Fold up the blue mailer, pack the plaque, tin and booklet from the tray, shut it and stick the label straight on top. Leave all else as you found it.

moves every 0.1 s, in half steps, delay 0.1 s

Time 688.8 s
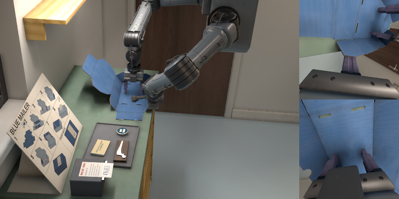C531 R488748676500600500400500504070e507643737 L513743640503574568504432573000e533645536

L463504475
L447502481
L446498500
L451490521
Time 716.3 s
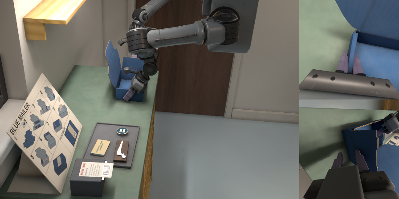C531 R487732718497576435496435424038e545640800 L478745658445583503504499600013e496643598

R498500458535500500500e437474454
R498508460540500501507e433478442
R494518468546502509500e427478429 Le501508511
R489518474549502520500
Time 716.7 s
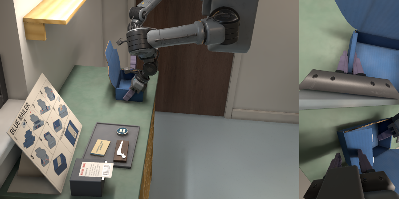C531 R486731710497591458495458410051e533635790 L478745658445584502504500600013e496643598

R494510489533500517500
R497504497
hold
hold
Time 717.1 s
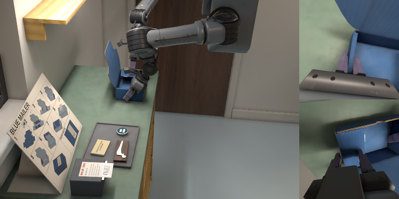C531 R485733706487597480498479402051e523632780 L478745658445584502504500600013e496643598

R493514505508502515493
R485524505514504532483
R485528505515504537500
R482526508515504537478
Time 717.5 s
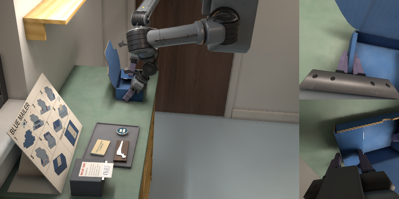C531 R483736706476596485498484401051e522634779 L478745658445584502504500600013e496643598

R484526512516506539500
R483526507513506536497
R490528508514506526500
R492526506512506516472
